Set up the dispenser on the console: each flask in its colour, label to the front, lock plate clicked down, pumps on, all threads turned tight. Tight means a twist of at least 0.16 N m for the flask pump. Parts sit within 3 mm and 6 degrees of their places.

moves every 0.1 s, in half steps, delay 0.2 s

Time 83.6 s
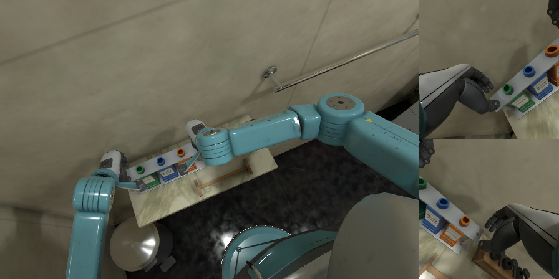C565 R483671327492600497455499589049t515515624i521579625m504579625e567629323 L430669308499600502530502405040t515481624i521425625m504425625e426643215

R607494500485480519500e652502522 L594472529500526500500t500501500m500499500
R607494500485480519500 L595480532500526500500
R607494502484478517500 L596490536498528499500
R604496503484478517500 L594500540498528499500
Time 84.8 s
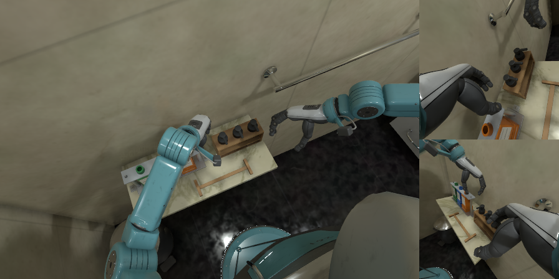C565 R546667326467584457422501562067t515506624i521587625m504588625e648609310 L486672332499600500474500403043t515482624i521424625m504424625e447647248

R563496502487486510500 L551524529501516498500
R538496499493490506500 L529514517501510498500
R513498499497496503500 L510506507
R501500498
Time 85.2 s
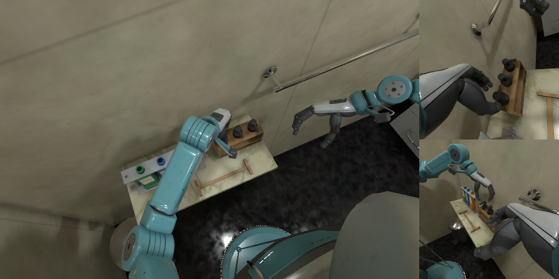C565 R560666327465577447416500554067t515506624i521587625m504588625e654605304 L497677338500600500463500407043t515482624i521424625m504424625e454647254

hold
hold
L500510500500502500500
L500522500500504500500
L500538500500504500500
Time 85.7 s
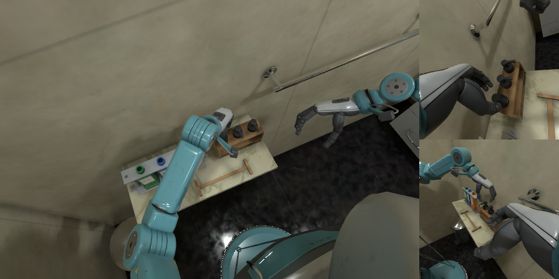C565 R560666326465577446416500554067t515506624i521587625m504588625e654605304 L497677338500600500463500407043t515482624i521424625m504424625e454647254

L500550500
L500546500
L500532500
L500518500
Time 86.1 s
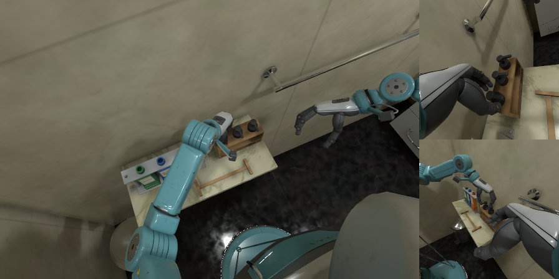C565 R560666326465577446416500554067t515506624i521587625m504588625e654605304 L497686338500600500461500408043t515482624i521424625m504424625e456649252

hold
hold
hold
hold
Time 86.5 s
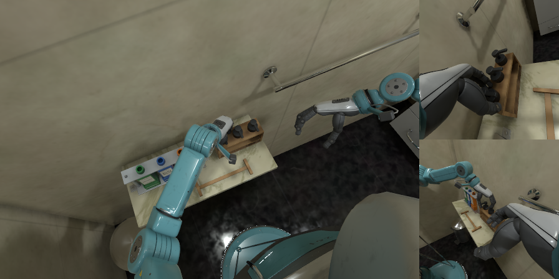C565 R560666326465577446416500554067t515506624i521587625m504588625e654605304 L497689338500600500461500408043t515482624i521424625m504424625e456650252

Lt500498500i500501500m500501500
Lt500495500i500505500m500505500
hold
Lt500495500i500505500m500505500
Lt500496500i500505500m500505500
Lt500496500i500504500m500505500
Lt500496500i500504500m500505500
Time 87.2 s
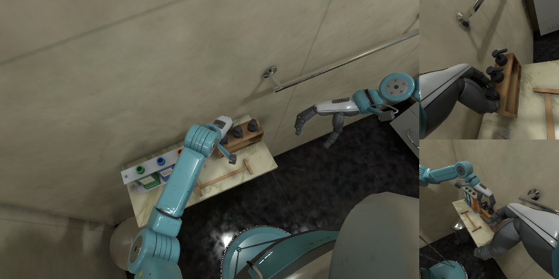C565 R560666326465577446416500554067t515506624i521587625m504588625e654605304 L497689338500600500461500408031t516476624i521430625m504430625e456650252

Lt499501500i500505500m500499500
Lt500499500i500501500m500501500
Lt500493498i500502499m500503499
Lt501486497i500505498m500505498
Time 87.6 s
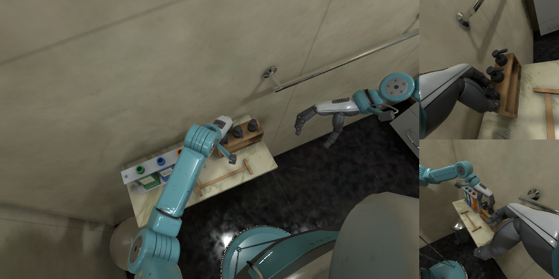C565 R560666326465577446416500554067t515506624i521587625m504588625e654605304 L497689338500600500461500408029t515477625i521434626m504431626e456650252

Lt501488498i500505499m500504499
Lt501488498i499506499
L500482500m501505499
L500458500t500489497
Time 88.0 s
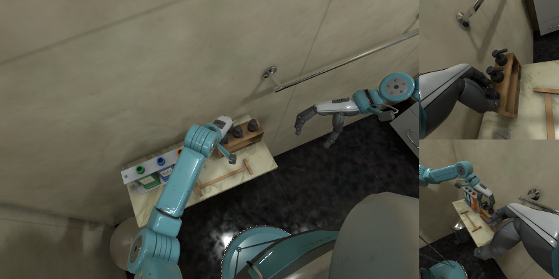C565 R560666326465577446416500554067t515506624i521587625m504588625e654605304 L497689338500600500461500408027t516474625i521433625m504432626e456650252

L500428500t500490497i500507498
L500406500
L496394498e480460530
L493394497
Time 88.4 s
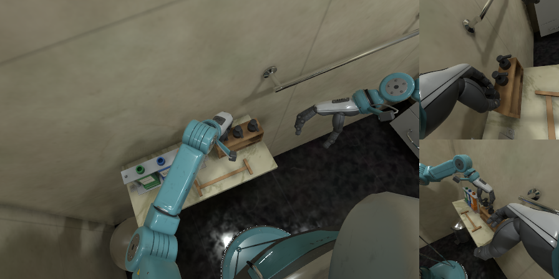C565 R560666326465577446416500554067t515506624i521587625m504588625e654605304 L497678338500600500461500408027t516474624i521434625m504432626e454646255

L467412485
L438434472m500505498
L414460462t501487497
L405480458t501486497i499508498m500506498
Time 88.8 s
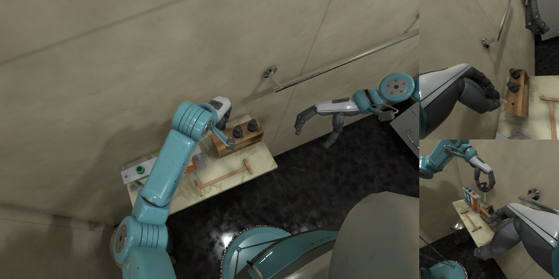C565 R560666326465576446416500554067t515506624i521587625m504588625e654605304 L490656335500600501461500408026t516475624i521434625m504432626e447639257

L401494458t501484496m500506498
L401498458t501488497i499506498m500505498
L401500456t501489497
L401502456t501489498
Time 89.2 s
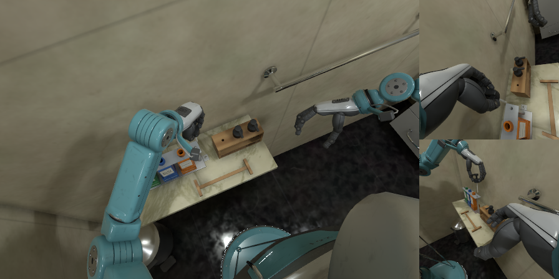C565 R560666326465577446416500554067t515506624i521587625m504588625e654605304 L472653327500600501461500408026t516474624i521434625m504432626e435638245

L400502455t500489498
L401500458
L406500460
L412502461
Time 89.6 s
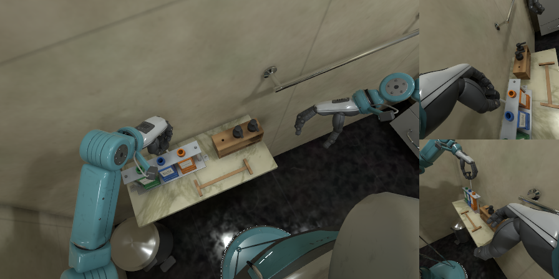C565 R560666326465577446416500554067t515506624i521587625m504588625e654605304 L450654318500600500461500408026t516475624i521434625m504432625e425636232

L434512471
L460522482
L482520492
hold
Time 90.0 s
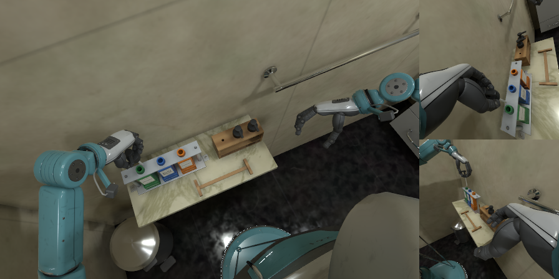C565 R560666326465577446416500554067t515506624i521587625m504588625e654605304 L434655311500600500461501408026t516475625i521434625m504432625e422634223

hold
hold
hold
hold
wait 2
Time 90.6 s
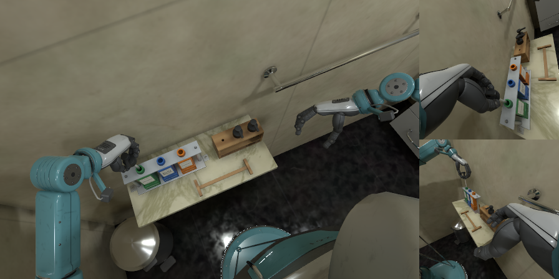C565 R560666326465577446416500554067t515506624i521587625m504588625e654605304 L433657310500600500461500408026t516475625i521434625m504432625e421634222

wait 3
L502510501499500502500
L503522499500498504500
L503536499
L500546500
L500550500
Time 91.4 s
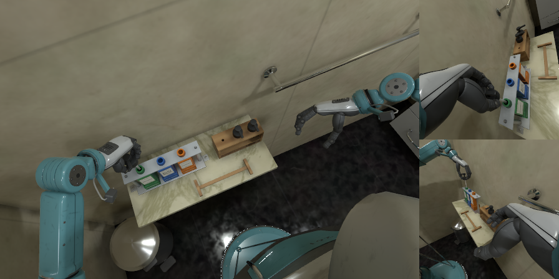C565 R560666326465577446416500554067t515506624i521587625m504588625e654605304 L433661310498600500462499408026t516475625i521434625m504432625e422635221

L500548500
L500536500
L500522500
L498512499
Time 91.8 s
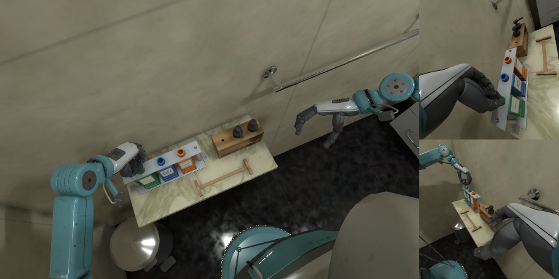C565 R560666326465577446416500554067t515506624i521587625m504588625e654605304 L433671310498600500462500408026t516475625i521434625m504432625e424639220

hold
L500500500
Lt499489497i500505499
hold
hold
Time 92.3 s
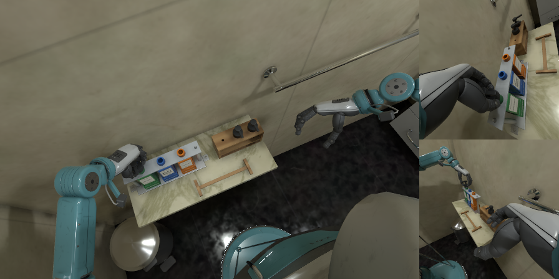C565 R560666326465577446416500554067t515506624i521587625m504588625e654605304 L433672310498600500462499408026t516475624i521434625m504432625e424639219

hold
hold
L500504500
L498508499
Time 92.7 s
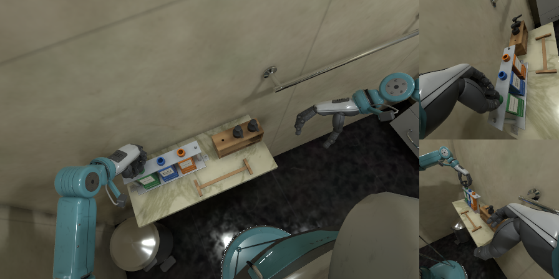C565 R560666326465577446416500554067t515506624i521587625m504588625e654605304 L433672310498600500462499408026t515474624i521434625m504432625e424639219

L500510500
L500510500
L500510500
L500508500
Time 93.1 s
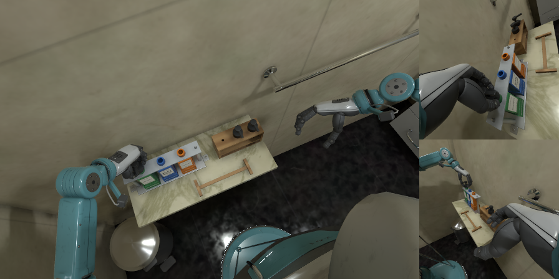C565 R560666326465577446416500554067t515506624i521587625m504588625e654605304 L433674310498600500462499408026t515474624i521434625m504432625e425640219

hold
hold
Lt501488497i500507498
hold
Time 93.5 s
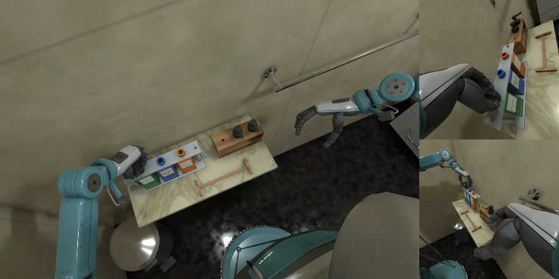C565 R560666326465577446416500554067t515506624i521587625m504588625e654605304 L433675310498600500462499408026t515474624i521434625m504432625e425640219

hold
L500506500
L500510500500504500500
L500508500500520500500t501489498i499505499
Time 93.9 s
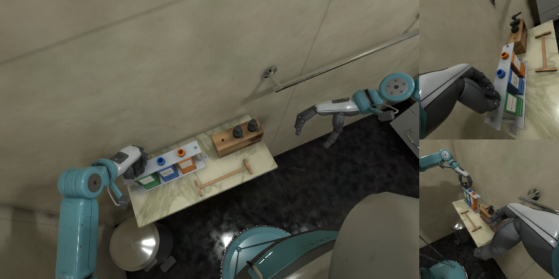C565 R560666326465577446416500554067t515506624i521587625m504588625e654605304 L433676310498600500461499408026t515474624i522434625m504432625e425640219

L500504500500544500500
L499504497500574500500
L497504497498596499500i500506499
L497504497498604499500t500487497i500507499
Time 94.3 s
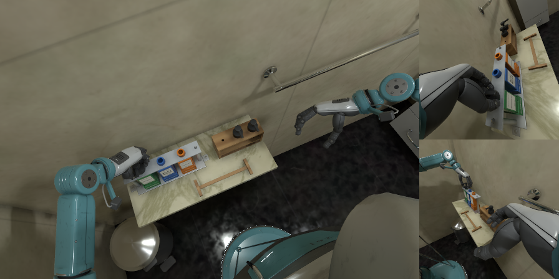C565 R560666326465577446416500554067t515506624i521587625m504588625e654605304 L433677310498600501435500424026t516474624i521434625m504432625e425638224

L497502497500598500500t500485496i500508498m501506498
L499502497500564500500t500484496i500509498
hold
hold
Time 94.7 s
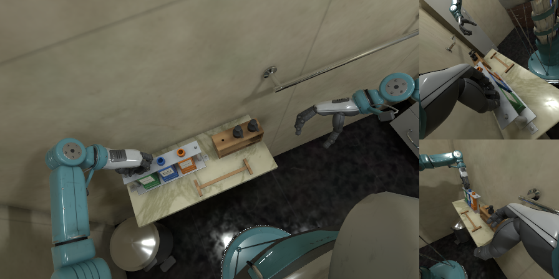C565 R560666326465577446416500554067t515506624i521587625m504588625e654605304 L432677309500600502402500478026t516474624i521434625m504432625e427632239

hold
Lt500488497i499506498m500505499
Lt500496499i500502499m500502499
Lt500501500i500499500m500499500
L500498500500498500500t500501500i500499500m500498500
L500478500t500502500i500498500m500498500
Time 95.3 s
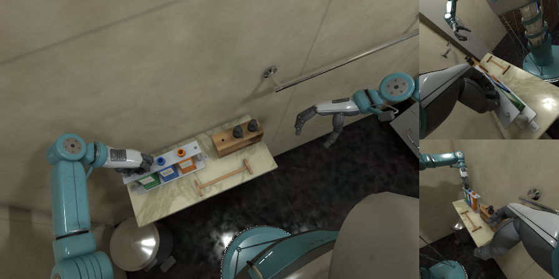C565 R560666326465577446416500554067t515506624i521587625m504588625e654605304 L432677309499600502402500480029t516476624i522433625m504431625e427632240

L499456502501496498500t500502500i500497500m500497500
L494436508507474490500t500505500i500493500m500495500
L491432511512448479500t500506500i500492500m500495500
L500452496516432470500t500504500m500496500
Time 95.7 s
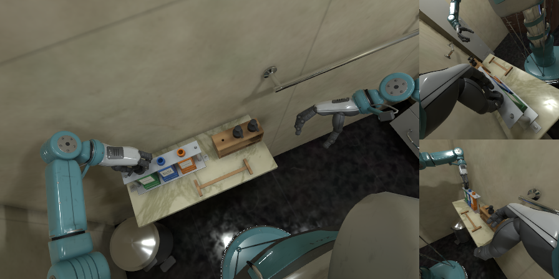C565 R560666326465577446416500554067t515506624i521587625m504588625e654605304 L432668310502600504404503472034t516478624i522430625m504428625e425630238

L514476478518428469500
L532494477517436472500i499499500
L543506486512450477500
L532522497508472486500
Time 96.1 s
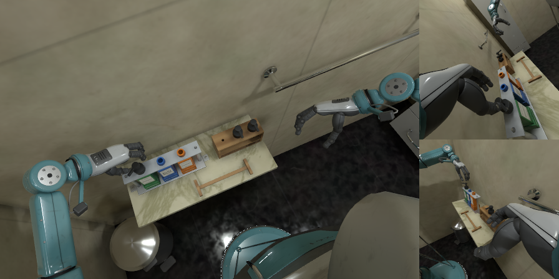C565 R560666326465577446416500554067t515506624i521587625m504588625e654605304 L435661308517596520431526432043t516482624i522424625m504424625e423638218

L509532500
L473524501
L446508504
L444500523500500500500
